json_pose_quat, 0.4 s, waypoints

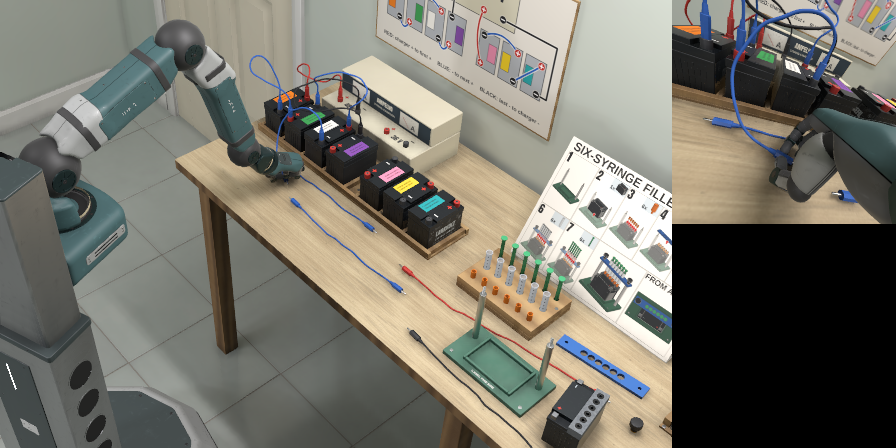R 641 -154 779, 25 23 -94, 75 -66 3, 0, tips 18 35 106, 19 56 108, 7 43 65. Base. Camera -800 -1076 2226, 64 35 -68, 49 -87 2
{"arm": {"position": [0.641, -0.154, 0.779], "rotation": [0.056, -0.897, -0.407, -0.165], "gripper": 0.000, "thumb": [0.018, 0.035, 0.106], "index": [0.019, 0.056, 0.108], "middle": [0.007, 0.043, 0.065]}, "base": [0.000, 0.000, 0.000]}

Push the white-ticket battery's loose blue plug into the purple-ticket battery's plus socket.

{"arm": {"position": [0.639, -0.157, 0.776], "rotation": [-0.008, -0.812, -0.584, -0.019], "thumb": [0.018, 0.040, 0.104], "index": [0.020, 0.050, 0.106], "middle": [0.007, 0.044, 0.063]}, "base": [0.000, 0.000, -0.001]}
